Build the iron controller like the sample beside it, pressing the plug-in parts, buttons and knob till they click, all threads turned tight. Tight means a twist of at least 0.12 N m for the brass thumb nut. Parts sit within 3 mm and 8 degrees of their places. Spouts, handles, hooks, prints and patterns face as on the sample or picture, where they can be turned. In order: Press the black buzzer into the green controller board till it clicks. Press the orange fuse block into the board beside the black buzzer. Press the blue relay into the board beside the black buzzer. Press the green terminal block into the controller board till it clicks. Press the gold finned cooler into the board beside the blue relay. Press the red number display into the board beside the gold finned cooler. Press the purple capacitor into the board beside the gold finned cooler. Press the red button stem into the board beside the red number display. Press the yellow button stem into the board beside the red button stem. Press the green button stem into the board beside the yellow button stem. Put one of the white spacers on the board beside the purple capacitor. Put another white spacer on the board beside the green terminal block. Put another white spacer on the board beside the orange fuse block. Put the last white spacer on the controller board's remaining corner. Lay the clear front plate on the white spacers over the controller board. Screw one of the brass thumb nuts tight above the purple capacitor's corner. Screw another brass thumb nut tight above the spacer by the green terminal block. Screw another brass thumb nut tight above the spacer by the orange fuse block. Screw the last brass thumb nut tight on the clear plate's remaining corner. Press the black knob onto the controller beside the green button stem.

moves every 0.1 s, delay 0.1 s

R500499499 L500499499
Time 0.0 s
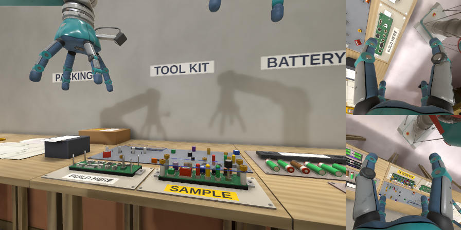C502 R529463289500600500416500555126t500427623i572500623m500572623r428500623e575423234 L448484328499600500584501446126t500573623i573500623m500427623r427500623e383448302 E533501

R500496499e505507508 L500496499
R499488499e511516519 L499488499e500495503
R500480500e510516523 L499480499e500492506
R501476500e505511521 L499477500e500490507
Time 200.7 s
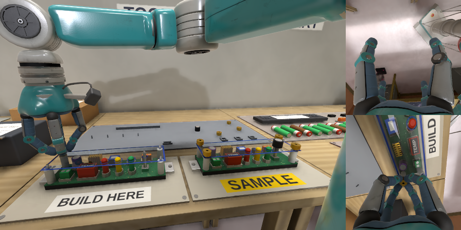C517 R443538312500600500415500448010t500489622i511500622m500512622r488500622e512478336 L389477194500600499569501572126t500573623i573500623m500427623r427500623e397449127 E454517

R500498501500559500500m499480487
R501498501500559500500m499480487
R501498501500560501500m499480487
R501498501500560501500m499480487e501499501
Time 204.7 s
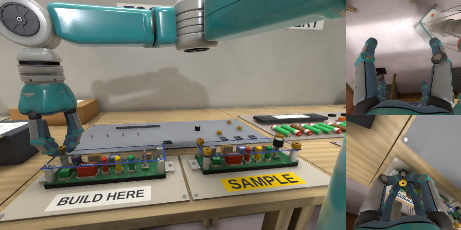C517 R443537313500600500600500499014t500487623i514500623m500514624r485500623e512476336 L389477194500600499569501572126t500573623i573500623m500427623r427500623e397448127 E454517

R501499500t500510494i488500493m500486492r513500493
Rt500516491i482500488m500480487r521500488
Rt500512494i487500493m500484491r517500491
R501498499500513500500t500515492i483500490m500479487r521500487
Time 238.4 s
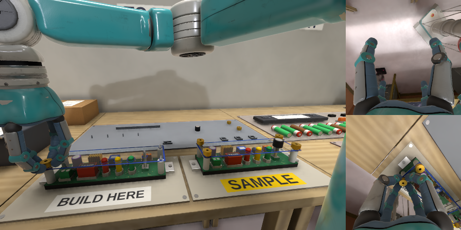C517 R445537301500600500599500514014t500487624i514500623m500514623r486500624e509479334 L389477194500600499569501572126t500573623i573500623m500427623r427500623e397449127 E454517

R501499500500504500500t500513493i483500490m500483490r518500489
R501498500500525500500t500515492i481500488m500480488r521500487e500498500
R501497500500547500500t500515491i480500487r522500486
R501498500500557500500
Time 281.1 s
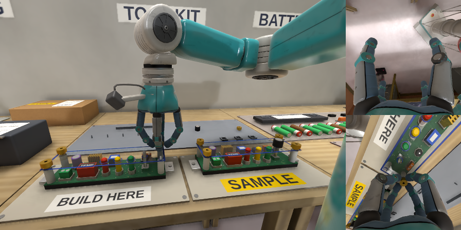C517 R492538319500600500502500600017t500484622i515500622m500515623r484500622e559492346 L389477194500600499569501572126t500573623i573500623m500427623r427500623e397449127 E454517

hold
R500494500t500499500
R501487500
R506480504500496500500i501500500m500502500r499500500
R515476510500489500500t500499501i502500501r498500501
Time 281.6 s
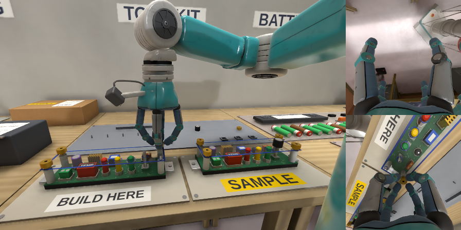C517 R492535319500600500502500600020t500483622i516500622m500516623r484500622e559491346 L389477194500600499569501572126t500573623i573500623m500427623r427500623e397449127 E454517

R526479518500479500500i503500501m500503500r497500501
R536487524500470500500t500498501i503500501r497500501
R540493527501464500500t500498500i503500500m500503500r497500500
R539497527501459499500t500498500
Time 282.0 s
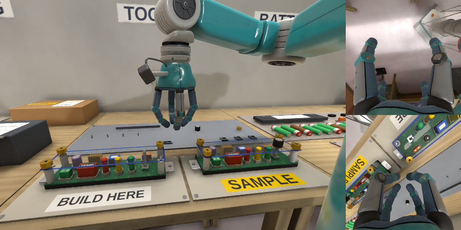C517 R503528326500600500472500596023t500482623i518500623m500518623r482500623e572482345 L389477194500600499569501572126t500573623i573500623m500427623r427500623e397449127 E454517

R537499527500457499500i502500500r498500500
R535499526500457499500
R534498524500457499500
R534498523500457500500
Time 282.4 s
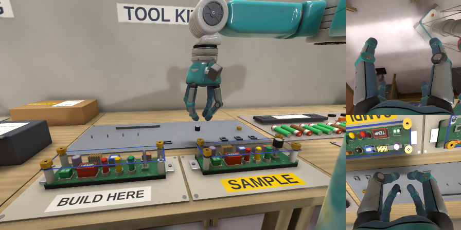C517 R519527338500600500422500562027t500480623i520500623m500520623r480500623e592471338 L389477194500600499569501572126t500573623i573500623m500427623r427500623e397449127 E454517

R534499523500457500500
R534499524501457499500
R534499525501457499500
R536499526500457500500
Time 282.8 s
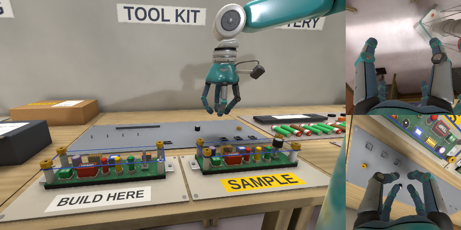C517 R534527349500600500400500503027t500480623i520500623m500520623r480500623e602457328 L389477194500600499569501572126t500573623i573500623m500427623r427500623e397449127 E454517

R538500527500458500500
R539502528500460499500
R535509525500466499500
R528517520500473500500
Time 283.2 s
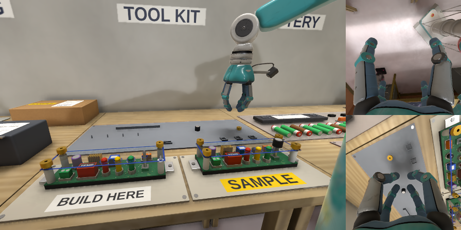C517 R550528361500600500417500445027t500480623i520500623m500520623r480500623e604446321 L389477194500600499569501572126t500573623i573500623m500427623r427500623e397449127 E454517

R518520513501483500500
R507517505
R501511501
R500504500
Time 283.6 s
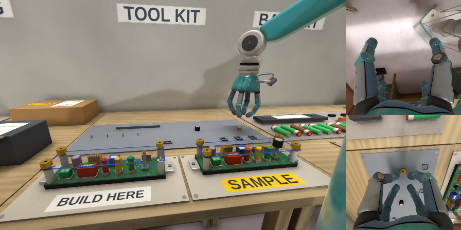C517 R559536367499600500434500425027t500480623i520500623m500520623r480500623e604448322 L389477194500600499569501572126t500573623i573500623m500427623r427500623e397449127 E454517

R500500499500500500500
hold
hold
R501498500
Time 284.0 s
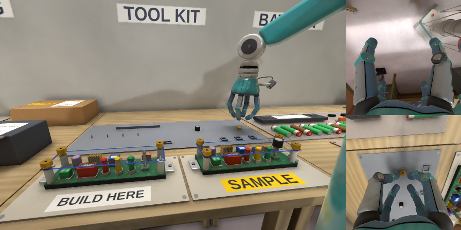C517 R559537367500600500434500425027t500480623i520500623m500520623r480500623e604448322 L389477194500600499569501572126t500573623i573500623m500427623r427500623e397449127 E454517

hold
hold
R500499500
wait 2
R500500500
R500506500
R501512500
R501518500
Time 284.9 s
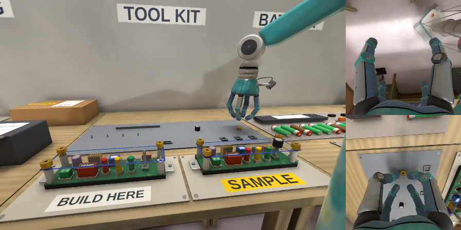C517 R559538367500600500434500425027t500480623i520500623m500520623r480500623e604449323 L389477194500600499569501572126t500573623i573500623m500427623r427500623e397449127 E454517

R501520500t500504500i497500500m500497500r503500500
R501516500t500510500i489500500m500489500r511500500
R501510500t500504499i494500498m500494498r506500498
Rt500502500i498500500m500498500r502500500
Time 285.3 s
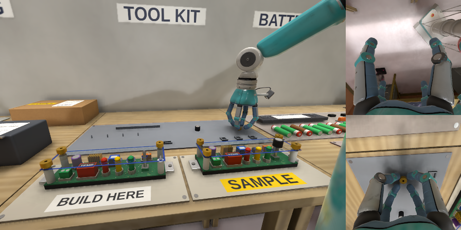C517 R559546367500600500434500425022t500483623i518500623m500518623r482500623e604454325 L389477194500600499569501572126t500573623i573500623m500427623r427500623e397449127 E454517

R500500500t500501500i497500500m500499500r501500500
Rt500508497i490500496m500490496r510500496
Rt500514493i481500490m500481490r519500490
Rt500511494i484500491m500483491r517500491
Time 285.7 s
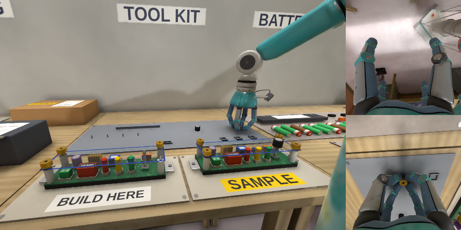C517 R559548367500600500434500425014t500487623i513500623m500514623r486500623e604455325 L389477194500600499569501572126t500573623i573500623m500427623r427500623e397449127 E454517

hold
Rm500485492
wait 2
R501491499
R500482499500498499500
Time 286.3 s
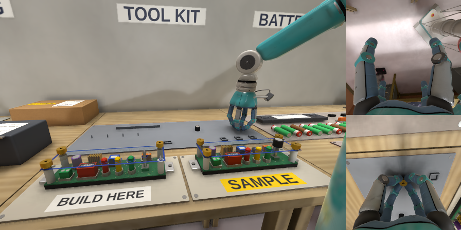C517 R559548368500600500434500425011t500488622i512500622m500512622r488500622e604455325 L389477194500600499569501572126t500573623i573500623m500427623r427500623e397449127 E454517

R498470497500492499500
R494462494500486500500
R485462485500478500500
R475468476499470500500
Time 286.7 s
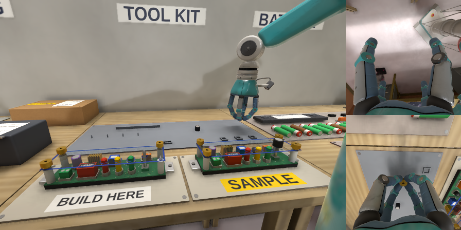C517 R558536366500600500443500418011t500488622i512500622m500512622r488500622e604448322 L389477194500600499569501572126t500573623i573500623m500427623r427500623e397449127 E454517

R468479470499465500500
R464490466500462500500
R462497464500459500500
R462499465500456500500
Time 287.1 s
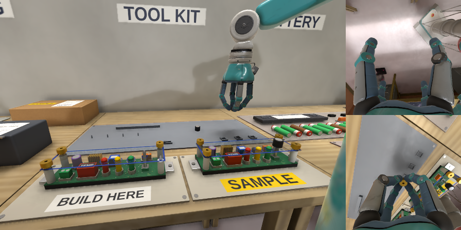C517 R544527354500600500491500400011t500488622i512500622m500512622r488500622e604447321 L389477194500600499569501572126t500573623i573500623m500427623r427500623e397449127 E454517

R462499465500455500500
R462499465500455500500e480542528
R462500465500455500500e472543529
R462500465500456500500e463540528
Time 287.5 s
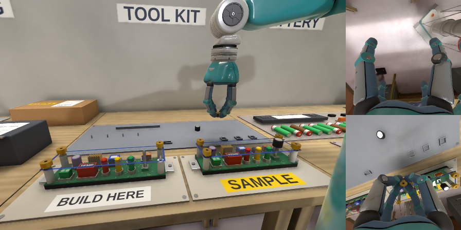C517 R527527338500600500556500417011t500488622i512500622m500512622r488500622e599462332 L389477194500600499569501572126t500573623i573500623m500427623r427500623e397449127 E454517

R461499464500458500500
R461499464500460500500
R462500464500463500500
R463502465500467500500
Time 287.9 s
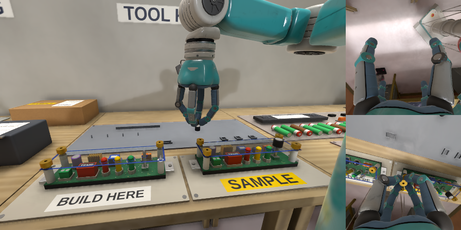C517 R510527323500600500595500468011t500488622i512500622m500512622r488500622e579479343 L389477194500600499569501572126t500573623i573500623m500427623r427500623e397449127 E454517

R466508469499473500500
R472513474499480500500e458515502
R484515485500490500500e477503501
R494515494e493501500
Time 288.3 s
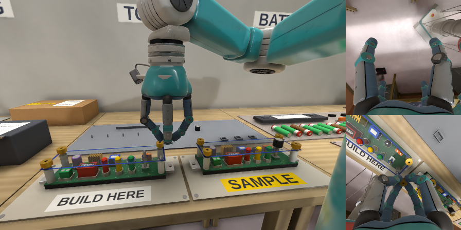C517 R495530309500600500599500510011t500488622i512500622m500512622r488500622e556489347 L389477194500600499569501572126t500573623i573500623m500427623r427500623e397449127 E454517

R500509499
R501502500
hold
hold
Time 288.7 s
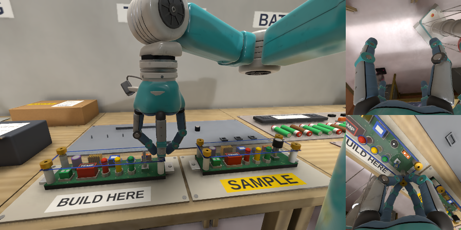C517 R494535308500600500599500512011t500488622i512500622m500512622r488500622e554489347 L389477194500600499569501572126t500573623i573500623m500427623r427500623e397449127 E454517

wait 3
R500499499
R500500499
R500502499
R500503499
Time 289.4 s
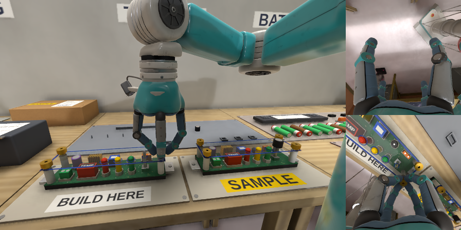C517 R494535308500600500599500512011t500488622i512500622m500512622r488500622e554489347 L389477194500600499569501572126t500573623i573500623m500427623r427500623e397449127 E454517

R500503500
R500502500
hold
R501500499
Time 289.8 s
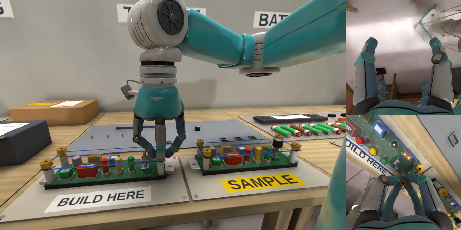C517 R493537308500600500599500512011t500488622i512500622m500513622r488500622e554490346 L389477194500600499569501572126t500573623i573500623m500427623r427500623e397449127 E454517

hold
hold
R500499500500524500500t500512493i482499489m501482489r518499489
R500499500500548501500t500514491i480499487m501480487r520499487
R501499500500557501500i479499486m501479486r521499486
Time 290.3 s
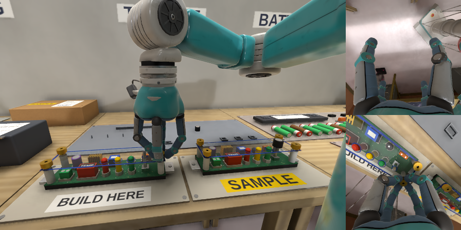C517 R493537308500600500599500487011t500489622i512500622m500512622r488500622e554491346 L389477194500600499569501572126t500573623i573500623m500427623r427500623e397449127 E454517

R501499500500558501500m501479487r521499487
R500499500500558500500i480499487m501479487
R500499500500558500500
R500499500500558501500
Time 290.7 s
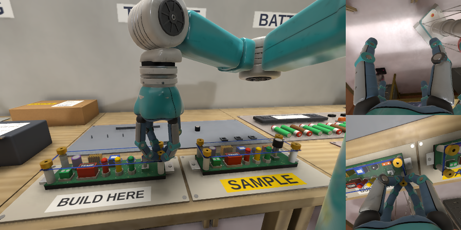C517 R494537308500600500555500416010t500489622i512500622m500512622r488500622e555493346 L389477194500600499569501572126t500573623i573500623m500427623r427500623e397449127 E454517

R500499499500558501500
R500499499499558501500e501495501
R500499500499558500500t500512494i483499490m501482490r518499490
R500499500500558500500t500513492i481499488m501480488r520499488
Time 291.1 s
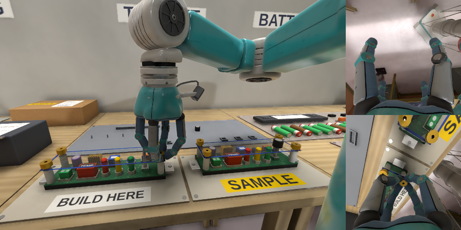C517 R494537308500600500471500404010t500489622i512500622m500512622r488500622e555494346 L389477194500600499569501572126t500573623i573500623m500427623r427500623e397449127 E454517

R500498500500558501500t500512494i483499490m501482490r518499490
R501499500500558501500t500514492i481499488m501480488r520499488
R500499500500558500500i479499487m501479487r521499487e499498501
R500499500500558500500i479499487m501479486r521499486e499493502
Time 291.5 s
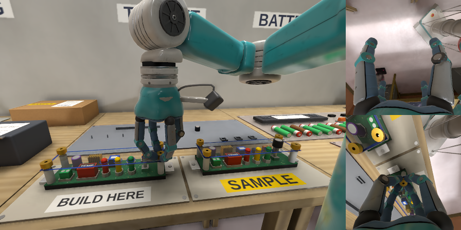C517 R494537308500600500408500461010t500489622i512500622m500512622r488500622e555495345 L389478194500600499569501572126t500573623i573500623m500427623r427500623e397449127 E454517

R500499500500558501500t500513493i482499489m501481489r519499489
R500499500500558501500t500514491i480499487m501479486r521499486
R501499500499558501500t500513493i482499489m501481489r519499489
R501499500499558501500t500514492i481499488m501480488r520499488e501501499
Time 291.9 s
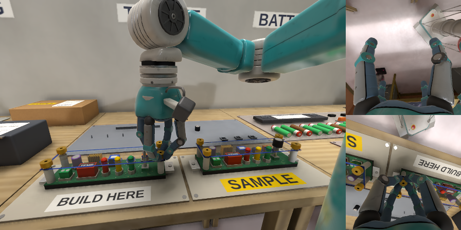C517 R494537308500600500411500545010t500489622i512500622m500512622r488500622e554494346 L389477194500600499569501572126t500573623i573500623m500427623r427500623e397449127 E454517

R500499500500558500500t500514491i479499487m501479486r521499486e500492502
R500499500500558500500t500512493i483499490m501482489r518499489
R501499500500558501500t500509495i487499493m501486492r514499492
R501499500500558501500t500503499i495500498m500495498r505500498
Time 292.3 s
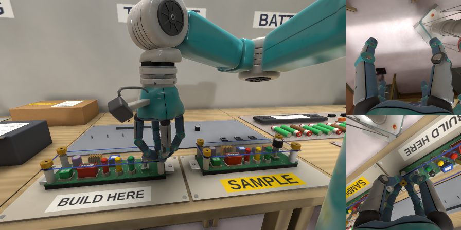C517 R494537308500600500478500597010t500489622i512500622m500512622r488500622e554493346 L389477194500600499570501572126t500573623i573500623m500427623r427500623e397449127 E454517

R500499500500554501500t500499500i501500500m500501500r499500500
R500499500500534500500t500498500i502500500m500502500r498500500
R501499500500512500500t500497500i503500500m500503500r497500500
Rt500497500i503500500m500503500r497500500
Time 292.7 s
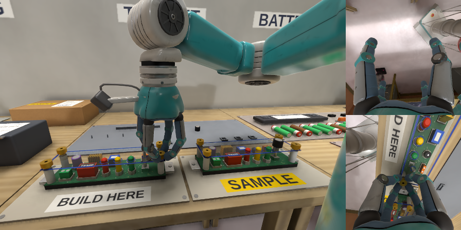C517 R493537308500600500539500592015t500486623i514500622m500514622r486500623e554495345 L389477194500600499569501572126t500573623i573500623m500427623r427500623e397449127 E454517

R500499499500496500500r497500500
R500497499500475500500t500498500i502500500m500502500
R500496500500453500500t500498500i502500500m500502500r498500500
R501496500500443500500t500498500i502500500
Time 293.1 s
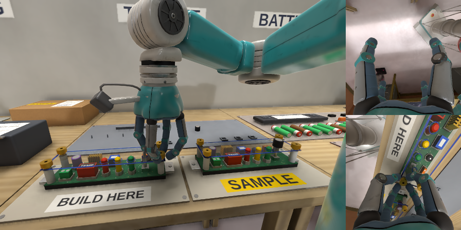C517 R494537308500600500515500599020t500483623i516500622m500517622r483500622e554495345 L389477194500600499569501572126t500573623i573500623m500427623r427500623e397449127 E454517

R501497499500441500500i502500501m500502501r498500501
R501498499501441499500i502500501
R500498500501441499500t500499501
R500498500500441500500t500499500
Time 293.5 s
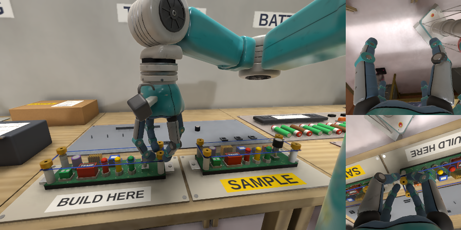C517 R494536308500600500433500574023t500482623i518500623m500519623r481500623e554492346 L389477194500600499569501572126t500573623i573500623m500427623r427500623e397449127 E454517

R501499500500441500500
R501499499500440499500
R500499499500440499500
R499499499501441500500
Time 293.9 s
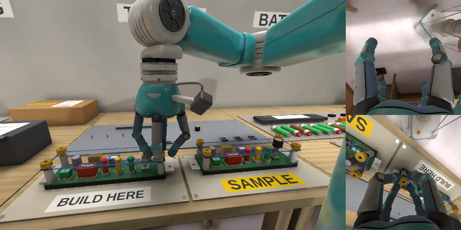C517 R494536308500600500400500494025t500481623i519500623m500519623r481500623e555490347 L389477194500600499569501572126t500573623i573500623m500427623r427500623e397449127 E454517

R500499500501441500500
R501499500500441499500
R501498500500441499500
R500498500500441500500
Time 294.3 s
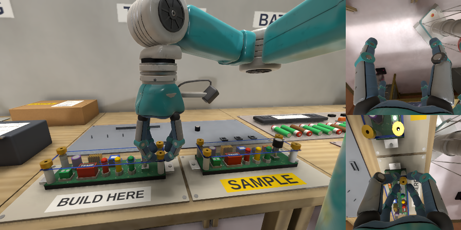C517 R494536308500600500442500419025t500481623i519500623m500519623r481500623e554488347 L389477194500600499569501572126t500573623i573500623m500427623r427500623e397449127 E454517

R500499499500441500500
R501499499501441500500
R501499500501440500500
R500499500500440500500
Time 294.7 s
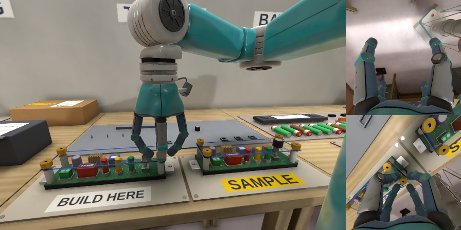C517 R494536308500600500527500404025t500481623i519500623m500519623r481500623e555486347 L389477194500600499569501572126t500573623i573500623m500427623r427500623e397449127 E454517

R500499499500441500500
R501499499501441500500
R501500500501441499500t500503500i496500500m500496500r505500500
R500502500500441499500t500504500i495500500m500495500
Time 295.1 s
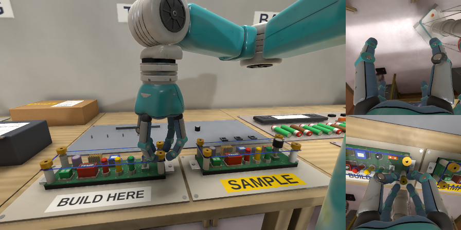C517 R494536308500600500592500461025t500481623i519500623m500519623r481500623e555485347 L389477194500600499569501572126t500573623i573500623m500427623r427500623e397449127 E454517

R500502499500445500500i495500500m500495500r506500500
R501501500500465500500t500504501i494500500m500494500r505500500
R501499500t500504501
R500499500500498500500t500501500i498500499m500498499r502500499
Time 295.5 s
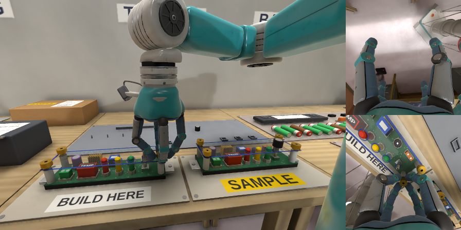C517 R494537308500600500597500523015t500485623i514500624m500514624r486500624e555484347 L389477194500600499569501572126t500573623i573500623m500427623r427500623e397449127 E454517

Rt500504497i492500495m500492495r509500495
Rt500508494i485500491m500485491r516500491
R500499499500505501500t500507496i487500493m500487493r514500493
R500498499500525501500t500508496i485500492m500485492r516500491
